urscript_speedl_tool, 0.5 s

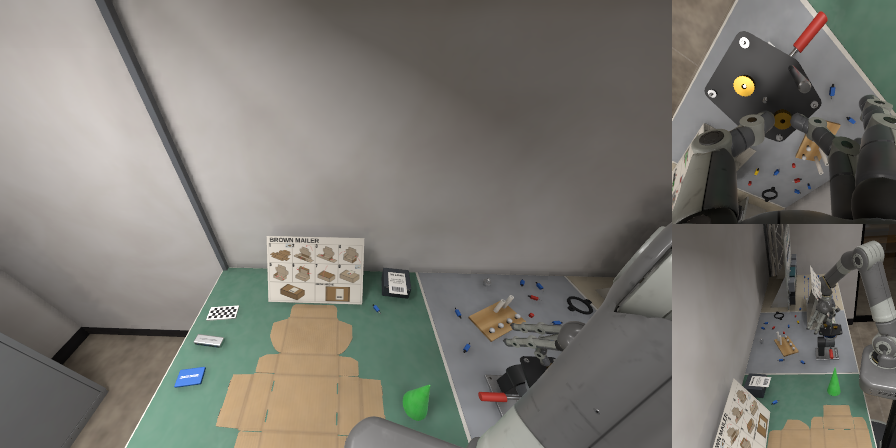R 574 655 230, -2 100 3, -59 -4 80, 19, tips 0 -24 175, 30 100 175, 0 18 177, -30 108 170. Base. Camera 903, 0 62 79, 100 0 0

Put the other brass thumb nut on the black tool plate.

speedl(in_tool([-0.001, -0.001, 0.024, 0.00, 0.00, 0.00]), a=5)
rq_move(248)
set_thumb([0.000, 0.000, 0.000])
set_index([0.000, 0.000, 0.000])
set_middle([0.000, 0.000, 0.000])
set_ring([0.000, 0.000, 0.000])
set_base([0.000, 0.000, 0.000])
